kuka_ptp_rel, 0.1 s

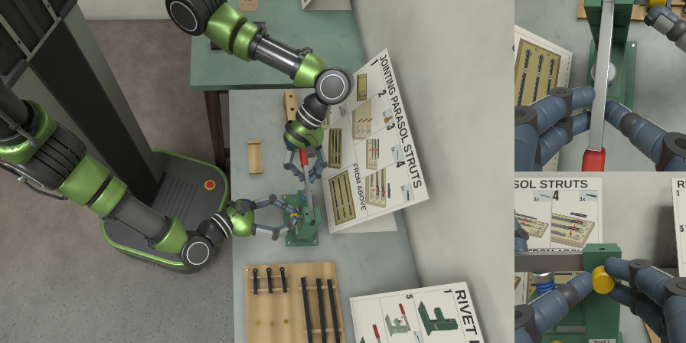R joints 9 -9 64 100 -71 -40, 502 -120 160, 94 33 0, 33 -94 9, 8, tips 0 -13 145, 12 12 146, -12 12 146. L joints -14 10 79 40 -102 26, 512 -9 165, 29 -43 -86, -93 -35 -14, 4, tips 0 10 144, 12 -12 146, -12 -10 146. Torso joints 770. Base. Camera 469 -383 927, -9 41 -91, 96 29 4

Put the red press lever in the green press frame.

R: PTP_REL {A1 -0.27, A2 0.34, A3 -0.30, A4 0.16, A5 0.22, A6 0.00}
R: GRIP(0.0)
L: GRIP(0.0)
